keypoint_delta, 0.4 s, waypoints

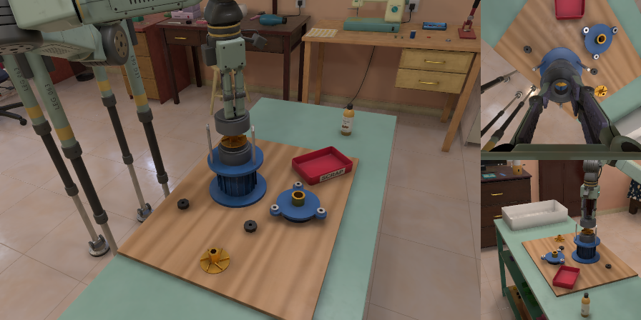R -40 318 656, 0 100 0, 36 0 -93, 34. Base. Camera 572, -4 58 81, 100 6 0

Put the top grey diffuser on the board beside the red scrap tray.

R534451539513499468485499529 B500500500
